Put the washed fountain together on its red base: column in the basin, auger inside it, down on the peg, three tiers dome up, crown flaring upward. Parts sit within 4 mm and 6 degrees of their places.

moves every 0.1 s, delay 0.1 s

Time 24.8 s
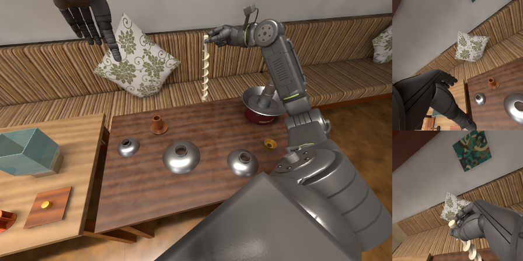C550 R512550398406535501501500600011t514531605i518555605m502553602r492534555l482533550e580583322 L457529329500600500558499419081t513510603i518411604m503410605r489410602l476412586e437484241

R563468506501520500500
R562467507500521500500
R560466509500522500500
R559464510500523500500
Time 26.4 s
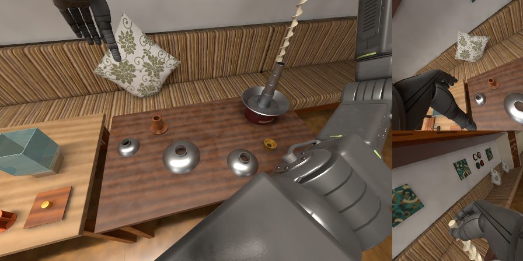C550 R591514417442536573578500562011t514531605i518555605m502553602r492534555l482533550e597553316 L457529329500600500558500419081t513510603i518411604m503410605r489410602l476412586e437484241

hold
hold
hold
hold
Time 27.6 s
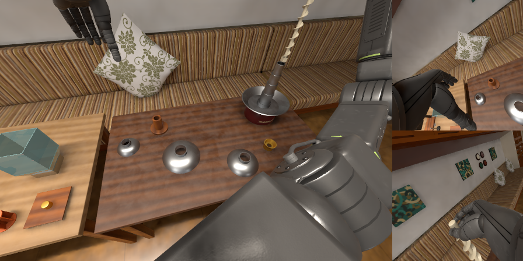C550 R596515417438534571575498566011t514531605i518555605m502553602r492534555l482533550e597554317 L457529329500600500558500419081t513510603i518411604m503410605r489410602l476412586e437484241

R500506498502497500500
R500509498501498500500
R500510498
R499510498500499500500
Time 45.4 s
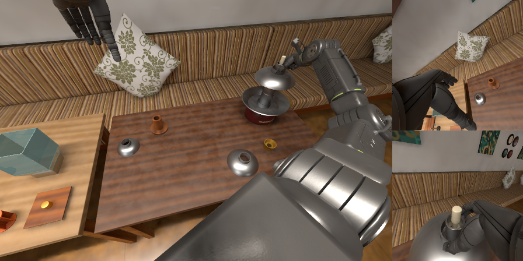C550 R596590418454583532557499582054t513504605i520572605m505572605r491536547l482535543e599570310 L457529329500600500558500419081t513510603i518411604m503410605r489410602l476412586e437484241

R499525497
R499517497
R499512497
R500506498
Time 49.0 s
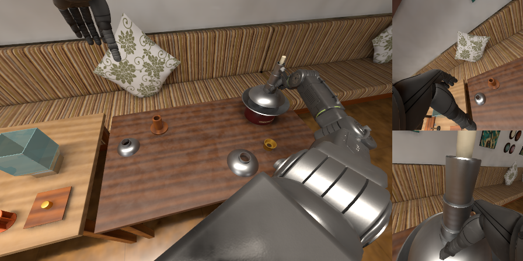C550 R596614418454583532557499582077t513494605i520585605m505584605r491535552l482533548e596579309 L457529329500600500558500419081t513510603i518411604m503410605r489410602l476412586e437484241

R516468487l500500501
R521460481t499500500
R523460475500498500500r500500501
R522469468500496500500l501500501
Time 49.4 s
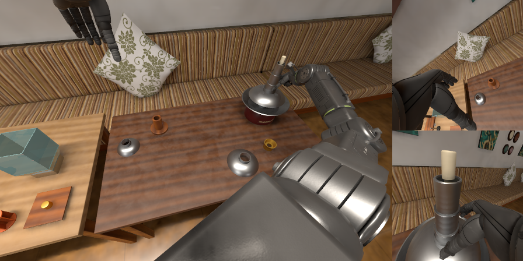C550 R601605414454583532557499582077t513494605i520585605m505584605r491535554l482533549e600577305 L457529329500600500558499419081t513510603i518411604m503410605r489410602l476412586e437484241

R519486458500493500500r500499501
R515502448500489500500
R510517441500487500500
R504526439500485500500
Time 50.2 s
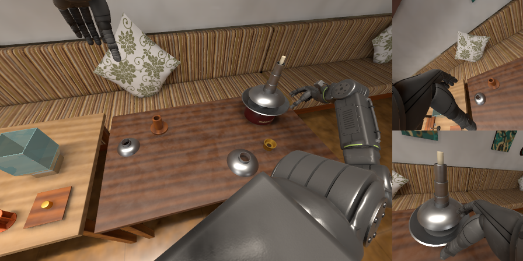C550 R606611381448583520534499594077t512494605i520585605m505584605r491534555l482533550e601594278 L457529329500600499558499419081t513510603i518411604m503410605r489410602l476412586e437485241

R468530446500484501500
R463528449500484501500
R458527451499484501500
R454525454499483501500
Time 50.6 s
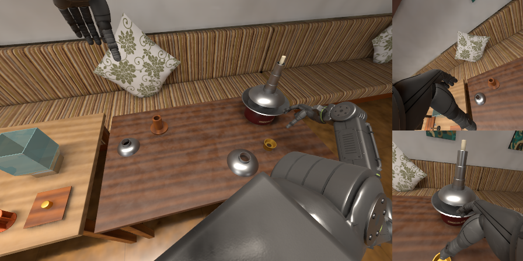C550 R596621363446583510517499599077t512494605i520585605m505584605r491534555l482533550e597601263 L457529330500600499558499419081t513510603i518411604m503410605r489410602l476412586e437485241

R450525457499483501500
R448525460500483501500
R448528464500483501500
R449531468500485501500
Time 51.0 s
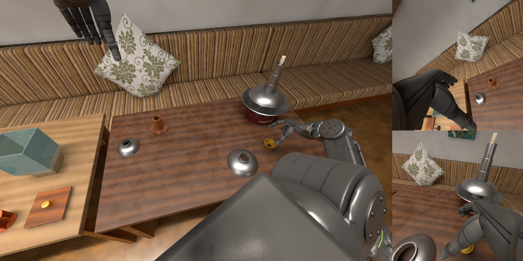C550 R580629349445583500499499600077t512494605i520585605m505584605r491534555l482533550e591605253 L457529330500600499558499419081t513510603i518411604m503410605r489410602l476412586e437485242

R456530476500489501500
R465528483500492501500
R476521490
R485515494
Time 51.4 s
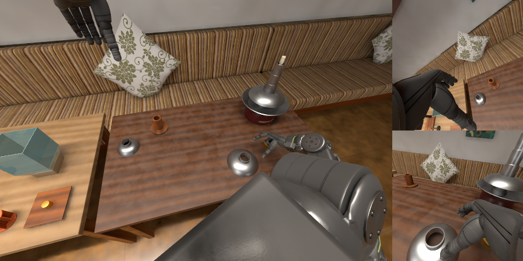C550 R566639341445583493486499599077t512494605i520585605m505584605r491534555l482533550e586608248 L457529330500600500558500419081t513510603i518411604m503410605r489410602l476412586e437485242

R492508497
hold
hold
hold
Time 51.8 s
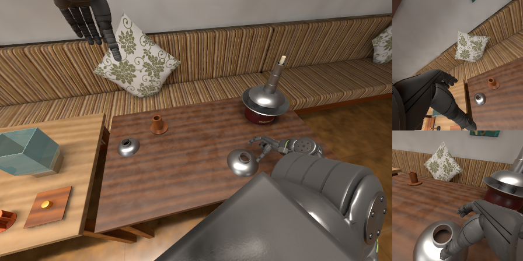C550 R564642340445583492485500599077t512494605i520585605m505584605r491534555l482533550e585609247 L457529330500600500558500419081t513510603i518411604m503410605r489410602l476412586e437485242

hold
hold
R500499500
R500500500
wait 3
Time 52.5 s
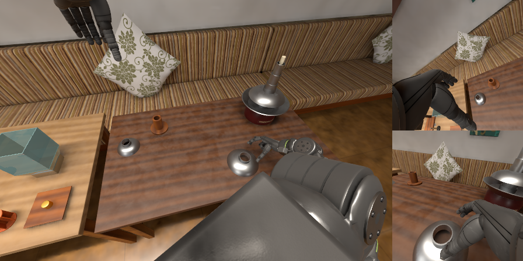C550 R564643341445583492485500599077t512494605i520585605m505584605r491534555l482533550e585609248 L457529330500600500558500419081t513510603i518411604m503410605r489410602l476412586e437485242

R496505498t500502500i500497500m500497500
R491512497499500500500t500504500i500495500m500495500
R486519497m500495500
R484523496t500503500i500497500m500496500
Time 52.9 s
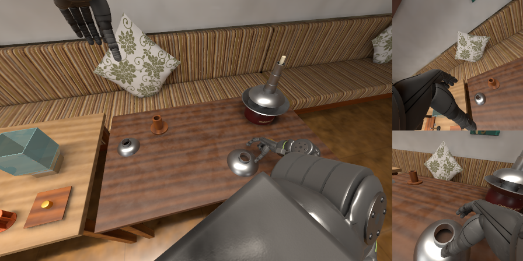C550 R562645340444583491485500599070t512498605i520580605m505581605r491534555l482533550e584610248 L457529330500600500558500419081t513510603i518411604m503410605r489410602l476412586e437485242

R485521497t500501500i500499500m500499500
R488516497t500508501i500496501m500496500r500500499l500500499
R493509498t501500500i500499500m500499500r501500500l500499500
Rt500507500i500496500m500495500r500500499
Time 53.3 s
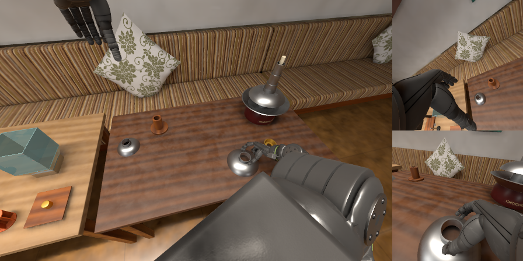C550 R557652340445583491485500599062t513503605i520577606m505577605r492534555l482533549e581612247 L457529330500600500558500419081t513510603i518411604m503410605r489410602l476412586e437485242

Rt500497499i500501499m500501500r500500501l500500501
Rt500503500i500499500m500498500r499500500
Rt500497499i500502500m500503500r500500501
Rm500502500
Rt500503500i500496500m500495500
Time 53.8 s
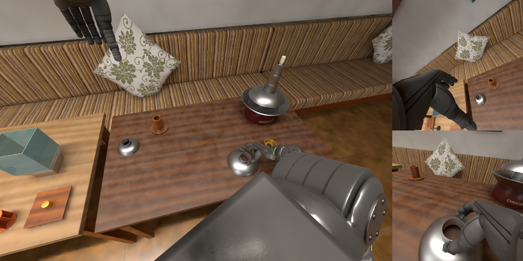C550 R557653340445583491485501599061t513503605i520577606m505577605r491534555l482533550e580612247 L457529330500600500558500419081t513510603i518411604m503410605r489410602l476412586e437485242

R499500499t500505500i500496500m500495500
Rt500506500i500496500m500495500
Rt500504500i500496500m500495500
Rt500499500i500496500m500495500
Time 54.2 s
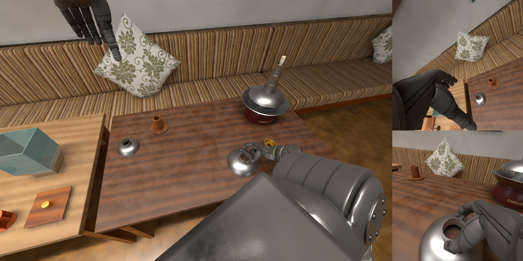C550 R557653340445583491485501599053t513507604i520573606m505572605r492534556l482533550e580612247 L457529330500600500558500419081t513510603i518411604m503410605r489410602l476412586e437485242

R500500499i500496500m500495500
Ri500496500m500501500
Ri500496500m500501500
Ri500498500
Rt500509500i500497499m500495499r500500499l500500499
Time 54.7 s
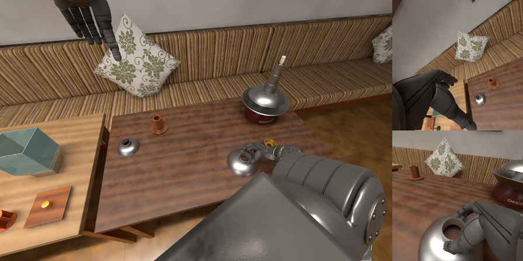C550 R557653340445583491485501599051t513505604i520568606m505570605r492534556l482533550e580612247 L457529330500600500558500419081t513510603i518411604m503410605r489410602l476412586e437485242

Rt501517499i499493499m500491498r500500497l501500498
Rt501523497i499490498m500489497
Ri499489499m500490498l501500498
Rt501522497i499488499m500489498r500500498l501500498
R499495499r500500498
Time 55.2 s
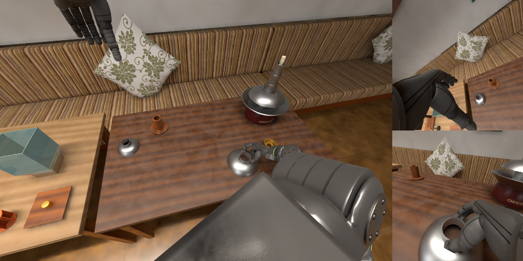C550 R557653340445583491485501599046t513508605i520567605m505567605r492534553l483533548e580612247 L457529330500600500558500419081t513510603i518411604m503410605r489410602l476412586e437485242

R500489499r500500498l500500498
R501479502
R504470508500501500500i499488498r500500498l500500498
R507459516500502500500
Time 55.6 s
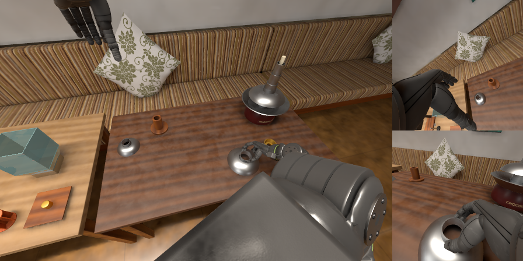C550 R557649340445583491485501599046t512508605i520567606m505567605r492533551l482533546e581612247 L457529330500600500558500419081t513510603i518411604m503410605r489410602l476412586e437485242

R511451525500504500500r500500498l500501498
R513445531500505500500
R515443535501505500500e528482535
R515442537501505500500r500501499l500501499e532475538
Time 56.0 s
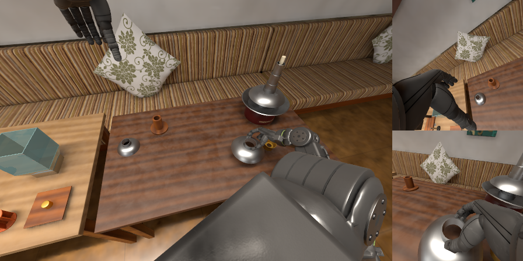C550 R561633349444583493489501599046t512508605i520567605m505566605r492533549l482534544e587609254 L457529330500600500558500419081t513510603i518411604m503410605r489410602l476412586e437485242

R515443538501505500500e532471540
R514443538500506500500e532465540
R513444539500506500500e527465542
R513444540501506500500t503522496r499501499e521467543
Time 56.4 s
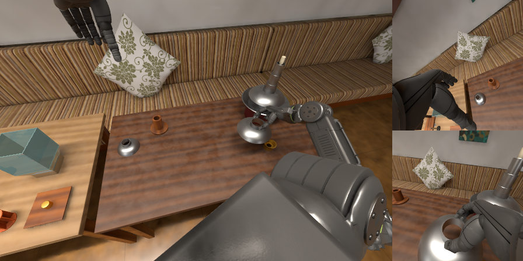C550 R566612364444583497496501600046t512508605i520567605m505566605r492534548l482535543e600597270 L457530330500600500558500419081t513510603i518411604m503410605r489410602l476412586e437484241

R512444540501506500500e518463543
R511444541501507500500e516459543
R510444541501507499500e512458542
R508445541501507499500e507459543
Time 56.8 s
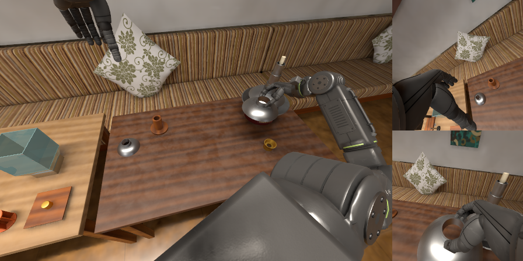C550 R570596376444583501503501600046t513508604i520567605m505566605r491535547l482535543e605588281 L457530329500600500558500419081t513510603i518411604m503410605r489410602l476412586e437484241

R506445542501507500500
R504445543500508500500
R502445544501509500500
R498446544501510499500
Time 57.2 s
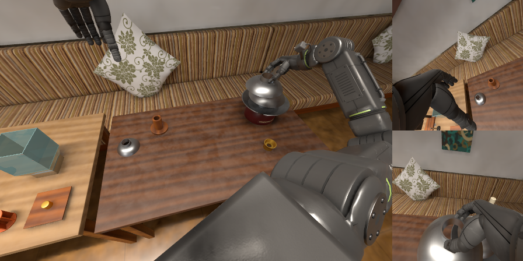C550 R572576393445583506512501599046t513508604i520567605m505566605r491535547l482535543e605570299 L457530329500600500558500419081t513510603i518411604m503410605r489410602l476412586e437484241

R494447545501511499500
R490450543501512499500
R487454540501514499500
R491463531501516499500
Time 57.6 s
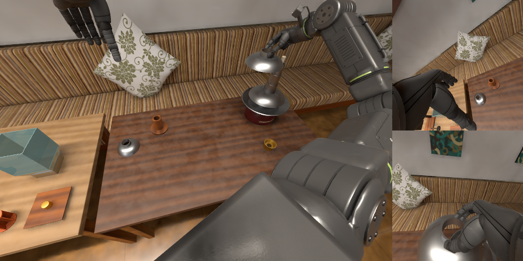C550 R570561407446583512523501597046t513508604i520567605m505566605r491535547l482535543e602557309 L457530329500600500558500419081t513510603i518411604m503410605r489410602l476412586e437484241

R499475518501518499500
R516488503501519500500
R534499489500519500500
R550507487500519500500
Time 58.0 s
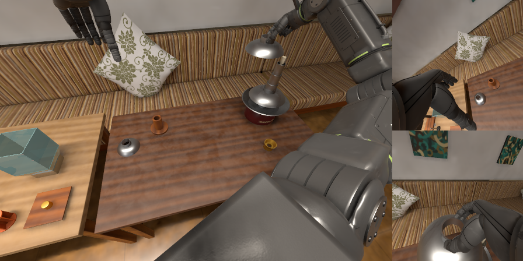C550 R572554413450584522542500591046t513508604i520567605m505566605r491535547l482535543e599548314 L457530329500600500558499419081t513510603i518411604m503410605r489410602l476412586e437484241

R558512493500516499500
R554513504500512499500t501522497r500501500
R543511514500508499500
R530508518
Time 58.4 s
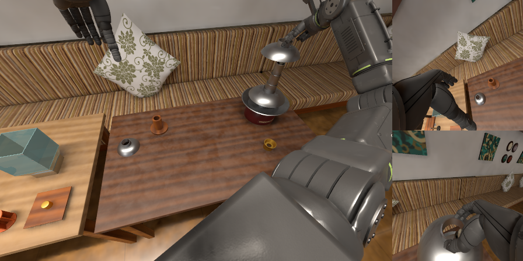C550 R591558414455584531558501582046t513507604i520567605m505566605r491536547l482535543e600554312 L457529329500600500558500419081t513510603i518411604m503410605r489410602l476412586e437484241

R519504516
R511501510
hold
R502499500
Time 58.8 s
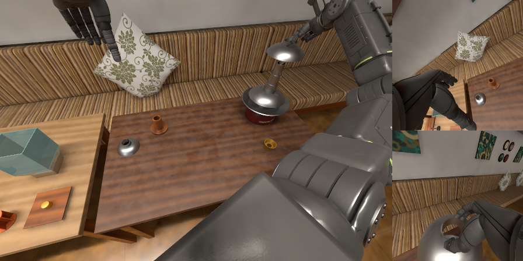C550 R596559418456584531559501581046t513507604i520567605m505566605r491536547l482535543e599550314 L457530329500600500558500419081t513510603i518411604m503410605r489410602l476412586e437484241

hold
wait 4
R499498497
R499498496
hold
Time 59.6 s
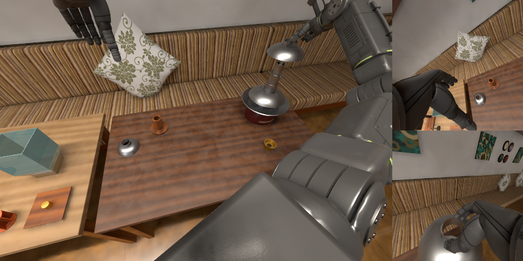C550 R596559419456584532559500581046t513507604i520567605m505566605r491536547l482535543e599549314 L457529329500600500558500419081t513510603i518411604m503410605r489410602l476412586e437484241

hold
hold
R500506498
R500516498
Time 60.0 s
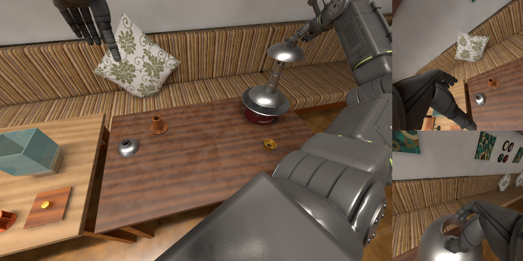C550 R596559418456584532559500581046t513507604i520567605m505566605r491536547l482535543e599550314 L457529329500600500558500419081t513510603i518411604m503410605r489410602l476412586e437484241

R501529498501500501500
R501539498
R500545498
R500547497
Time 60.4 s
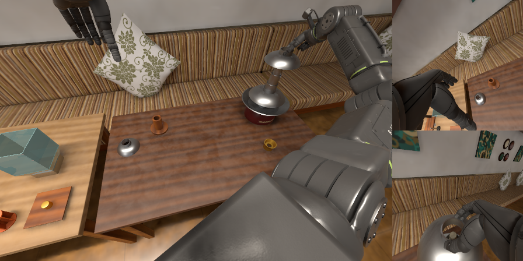C550 R596572418456584532559500581046t513507604i520567605m505566605r491536547l482535543e601555312 L457529329500600500558500419081t513510603i518411604m503410605r489410602l476412586e437484241

R500543497e504509494
R500537497
R500528497
R500520497
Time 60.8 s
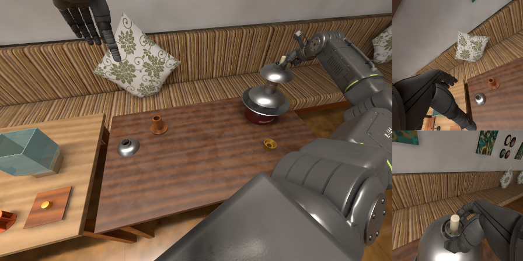C550 R596585418456584532559500581046t513507604i520567605m505566605r491536547l482535543e602558310 L457530329500600500558500419081t513510603i518411604m503410605r489410602l476412586e437484241

R499514498
R499510498
R499506498
R500502498
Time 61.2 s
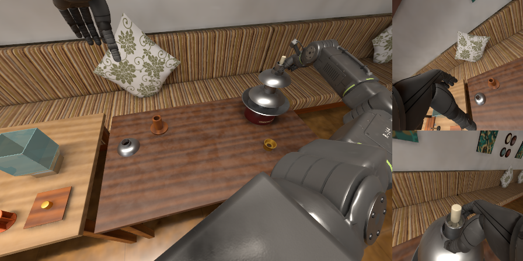C550 R596590418455583532559500581046t513507604i520567605m505566605r491536547l482535543e602559309 L457530329500600500558500419081t513510603i518411604m503410605r489410602l476412586e437484241

hold
hold
hold
R500507498
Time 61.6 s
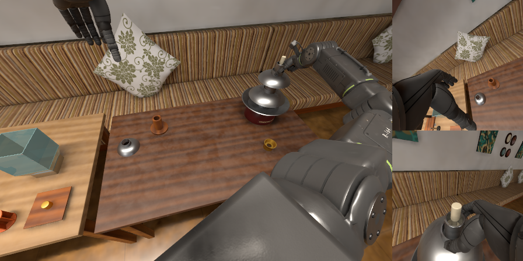C550 R596591418455583532559500581046t513507604i520567605m505566605r491536547l482535543e602559309 L457530329500600500558500419081t513510603i518411604m503410605r489410602l476412586e437484241

R500517498
R500523498
R500523498
R499518498
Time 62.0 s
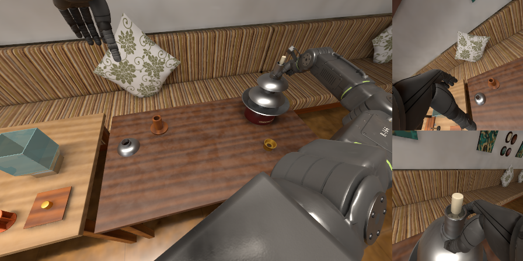C550 R596596419455583532559500581046t513507604i520567605m505566605r491536547l482535543e602560309 L457530329500600500558500419081t513510603i518411604m503410605r489410602l476412586e437484241

R499513497
hold
R500502497
hold
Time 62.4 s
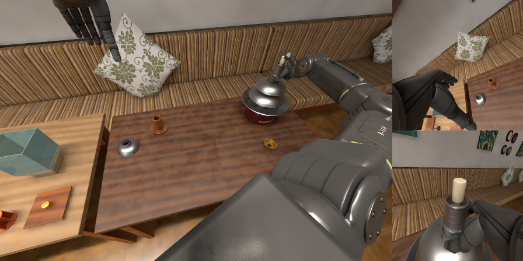C550 R596601418455583532559500581046t513507604i520567605m505566605r491536547l482535543e602560309 L457530329500600500558500419081t513510603i518411604m503410605r489410602l476412586e437484241

hold
Rt502517498i499492499m500492498
R499498498t501506500i500497500m500497500
Rt500499500i500501500m500501500
Rt500499500i500501500m500501500
Rt500499500i500502500m500502500
R500498498t500498500i500502500m500502500
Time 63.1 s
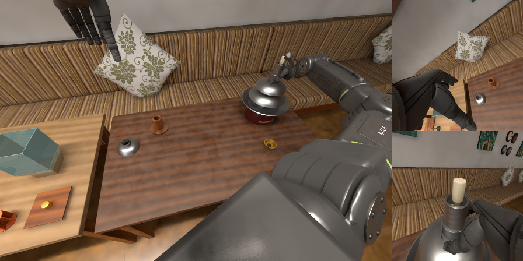C550 R596601418455583532559500581051t513505604i520568605m505568605r491536547l482535543e602560309 L457530329500600500558500419081t513510603i518411604m503410605r489410602l476412586e437484241

Rt500495500i500506500m500506500r500499501l500500501
Rt500492500i500511500m500511500r500498503l501498502
Rt500494500i500510500m500510500r500499505l500498504
Rt500497500l500499503
R500496497r500500502
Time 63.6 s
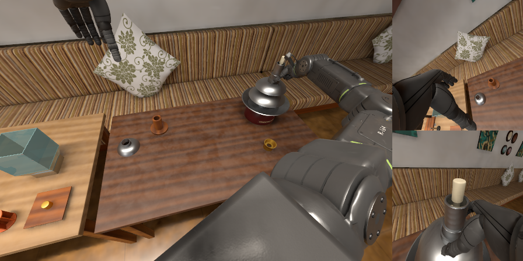C550 R596601418455583532559500581068t513498604i520579606m505578605r491534550l482533545e602560309 L457530329500600500558500419081t513510603i518411604m503410605r489410602l476412586e437484241

R504489494t500501500r500500502l501500501
R510478490l501500501
R517465485r500500502l500500501
R521458479r500500502l500500501
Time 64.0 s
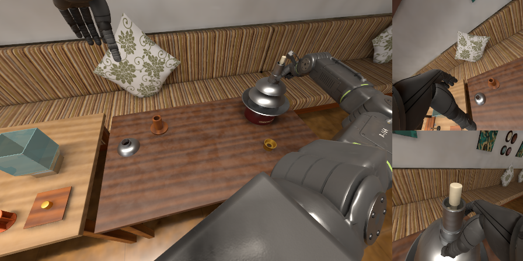C550 R598598417455583532559500581069t513498604i520580606m505580605r491534553l482533547e602561308 L457530329500600500558499419081t513510603i518411604m503410605r489410602l476412586e437484241

R520461472500497500500l500500501
R514472464500493499500l500500501e509516479
R502490455500487499500r500500501l500500501e510523470
R490507448499483499500
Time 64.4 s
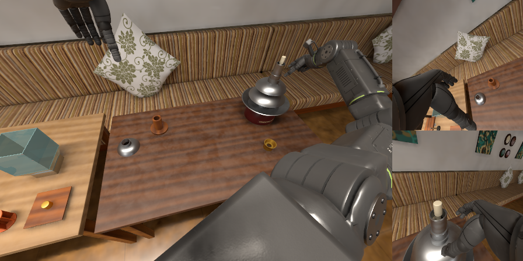C550 R604586410455583531557500582069t513498604i520581606m505580605r491534555l482533549e605566303 L457529329500600500558499419081t513510603i518411604m503410605r489410602l476412586e437484241

R477520447499480500500l501500501
R465527450499479500500
R455530457500480500500
R447530463500481500500e499522473
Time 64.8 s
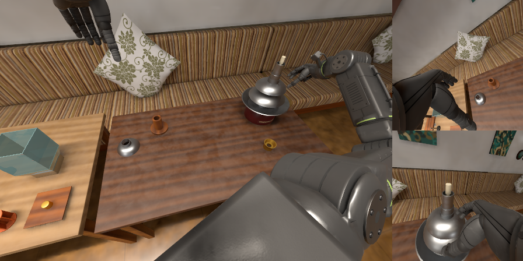C550 R596592391450584520536500593069t513498604i520581606m505580605r492534556l482533550e607579287 L457529329500600500558500419081t513510603i518411604m503410605r489410602l476412586e437484241

R441529470500483500500
R437526475499484501500
R434524480499486501500
R433522483499487501500
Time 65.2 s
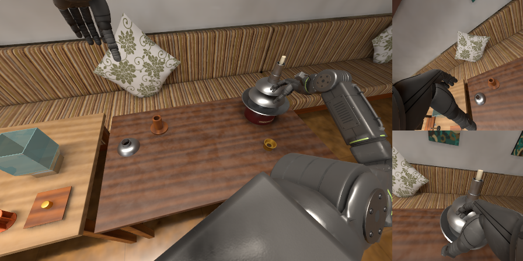C550 R578601382448585510518499598069t513498604i520581606m505580605r492534556l482533550e606584282 L457529329500600500558500419081t513510603i518411604m503410605r489410602l476412586e437484241

R431520486500488501500
R430519488500489501500e497500511
R430517489500490501500
R429517490500490501500
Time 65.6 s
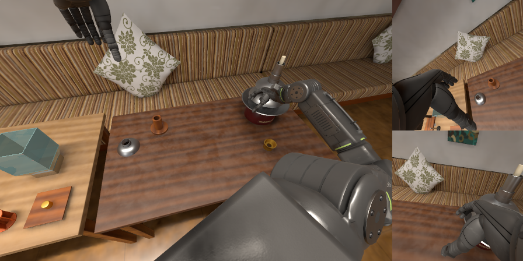C550 R558608378447585504507500600069t513498604i520581606m505580605r492534556l482533550e605586283 L457529329500600500558500419081t513510603i518411604m503410605r489410602l476412586e437484241

R429516490500491500500
R429515491500491500500
R429514491500491500500
R429514492500492501500
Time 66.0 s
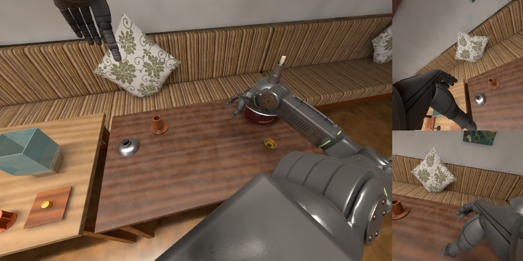C550 R535613375447585498496500600069t513498604i520581606m505580605r492534556l482533550e603585291 L457529329500600500558500419081t513510603i518411604m503410605r489410602l476412586e437484241

R429513492500492501500
R430514492500493501500
R430513492500493500500
R429513492500493500500
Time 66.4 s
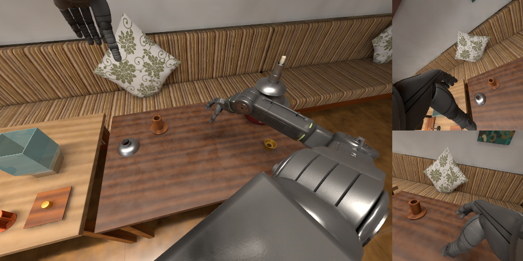C550 R509619373447585493487500599069t513498604i520581606m505580605r492534556l482533550e592588306 L457529329500600500558500419081t513510603i518411604m503410605r489410602l476412586e437484241

R428512493500492500500
R427512493500492501500
R427512492500492501500
R427513491500493500500
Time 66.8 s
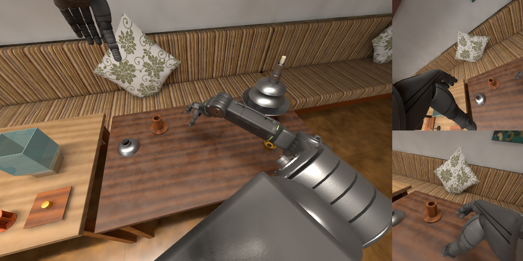C550 R486623371448585488478500598069t513498604i520581606m505580605r492534556l482533550e574600313 L457529329500600500558500419081t513510603i518411604m503410605r489410602l476412586e437484241

R428513491501493500500
R428514492501493500500
R428515492501493500500
R428515491500494500500
